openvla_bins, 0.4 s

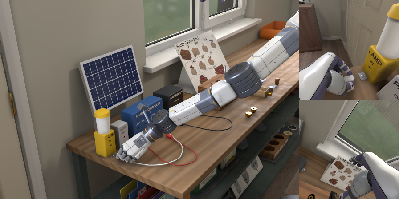R 299 -472 1682, 4 92 39, -73 -24 64, 96, tips 15 -12 123, 21 106 124, 4 106 125, -13 107 122, -28 104 102. L -109 217 1370, -48 57 67, 61 -34 72, 7, tips 11 -31 124, 15 -61 126, 7 -45 64, -10 -43 57, -22 -42 52. Base. Camera 751, -4 -92 -39

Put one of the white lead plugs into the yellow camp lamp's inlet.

128 128 128 128 128 128 255 128 128 128 128 128 128 128 128 128 128 128 128 128 128 128 128 128 128 128 128 128 55 131 137 129 127 121 128 128 129 134 128 128 131 128 130 130 128 128 128
